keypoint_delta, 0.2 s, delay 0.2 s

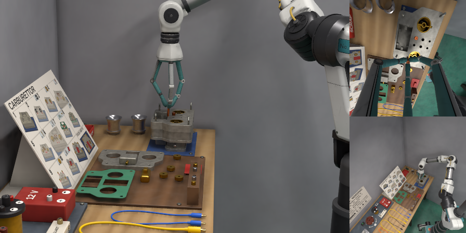R -10 495 1836, 0 100 0, 93 0 -36, 6, tips 0 -8 198, 8 5 199, -9 6 199. Base. Camera 644, 1 28 96, 100 -2 0

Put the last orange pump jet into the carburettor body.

R518505535508501499497501503t500512495i483493493m517490492 B500500500
